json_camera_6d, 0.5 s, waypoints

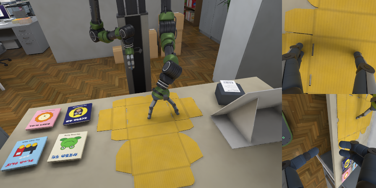R -61 -164 1008, 13 99 2, 4 2 -100, 46, tips 0 -32 129, 12 31 130, -12 31 130. L 117 106 799, 16 95 28, -98 17 -4, 126, tips 0 76 145, 12 -74 147, -12 -75 146. Base. Camera 595, -8 -79 -61
{"right": {"position": [-0.061, -0.164, 1.008], "rotation": [0.991, -0.131, 0.038, 0.041, 0.016, -0.999], "gripper": 0.046, "thumb": [0.000, -0.032, 0.129], "index": [0.012, 0.031, 0.130], "middle": [-0.012, 0.031, 0.130]}, "left": {"position": [0.117, 0.106, 0.799], "rotation": [0.087, 0.266, -0.960, -0.984, 0.174, -0.041], "gripper": 0.126, "thumb": [0.000, 0.076, 0.145], "index": [0.012, -0.074, 0.147], "middle": [-0.012, -0.075, 0.146]}, "base": [0.000, 0.000, 0.000]}

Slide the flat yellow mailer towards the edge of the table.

{"right": {"position": [-0.061, -0.164, 1.008], "rotation": [0.991, -0.130, 0.040, 0.043, 0.021, -0.999], "gripper": 0.046, "thumb": [0.000, -0.032, 0.130], "index": [0.012, 0.031, 0.131], "middle": [-0.012, 0.031, 0.131]}, "left": {"position": [0.116, 0.069, 0.868], "rotation": [0.099, 0.415, -0.904, -0.984, 0.175, -0.027], "gripper": 0.123, "thumb": [0.000, 0.073, 0.146], "index": [0.012, -0.074, 0.147], "middle": [-0.012, -0.072, 0.147]}, "base": [0.000, 0.000, 0.000]}
